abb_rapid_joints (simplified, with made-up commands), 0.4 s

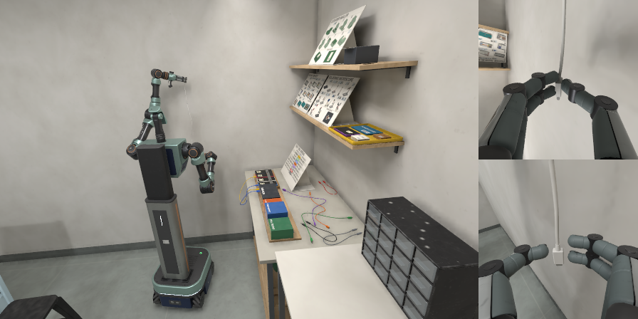R joints 2 6 123 70 -71 43, 495 -53 1046, 46 87 -17, 89 -46 -2, 23, tips 0 -21 129, 12 20 131, -12 20 131. L joints 133 -16 41 32 -96 -84, 494 -73 1718, 71 -64 -30, 67 74 0, 3, tips 0 11 145, 12 -7 147, -12 -10 146. Torso joints 701. Base. Camera -1553 -856 1800, 92 17 -35, 15 -99 -8
T_ROB_R: MoveAbsJ [1.7,6.3,122.9,70.4,-70.6,42.8], v10, fine, tool0;
T_ROB_R: g_MoveTo 23.5;
T_ROB_R: Set_thumb [0.0,-20.8,129.3];
T_ROB_R: Set_index [11.5,19.8,130.8];
T_ROB_R: Set_middle [-11.5,19.8,130.7];
T_ROB_L: MoveAbsJ [133.3,-16.1,41.5,32.0,-96.1,-83.9], v10, fine, tool0;
T_ROB_L: g_MoveTo 2.8;
T_ROB_L: Set_thumb [0.0,11.3,145.1];
T_ROB_L: Set_index [11.5,-7.5,146.7];
T_ROB_L: Set_middle [-11.5,-9.5,146.4];
Set_torso [701.0];
Set_base [0.0,0.0,0.0];

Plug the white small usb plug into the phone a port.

T_ROB_R: g_MoveTo 23.6;
T_ROB_R: Set_thumb [0.0,-20.1,129.1];
T_ROB_R: Set_index [11.5,19.9,130.8];
T_ROB_R: Set_middle [-11.5,19.2,130.6];
T_ROB_L: g_MoveTo 0.0;
T_ROB_L: Set_thumb [0.0,-1.1,139.8];
T_ROB_L: Set_index [11.5,2.7,142.6];
T_ROB_L: Set_middle [-11.5,0.6,142.4];
